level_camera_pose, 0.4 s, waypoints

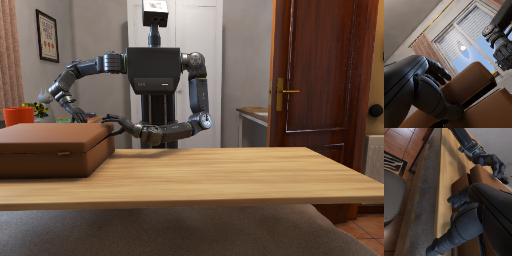R -547 187 1254, 0 100 0, 93 0 -38, 80, tips 13 -7 104, 18 86 105, 3 86 106, -11 86 102, -23 84 88. L -358 170 1097, -94 34 -4, 34 94 4, 46, tips 13 -12 104, 18 -71 106, 3 -71 105, -10 -71 102, -23 -73 92. Base. Camera 1090, 0 15 99, 100 0 0
R363547563500600500593500462080t500500500i500500500m500500500r500500500l500500500 L410543524406534496534594504046t500500500i500500500m500500500r500500500l500500500 B500500500

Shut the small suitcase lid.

Ri500499500 L412543524406534496534594502051t501505500
